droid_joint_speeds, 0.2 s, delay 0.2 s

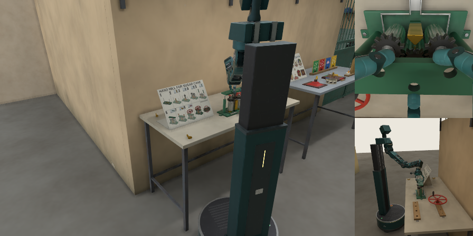R joints 21 51 59 -39 -98 -107, 584 -265 186, 5 0 -100, 22 98 1, 63, tips 0 -35 151, 30 18 150, -43 25 153. Torso joints 718. Base. Camera -1045 712 797, 87 -26 -41, -30 -95 -3

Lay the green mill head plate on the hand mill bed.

[-0.01, -0.02, -0.06, 0.00, 0.05, 0.06, 0.67, 0.000, 0.000, 0.000, 0.000, 0.000, 0.000, 0.000, 0.000, 0.000, 0.000, 0.000, 0.000, 0.00]
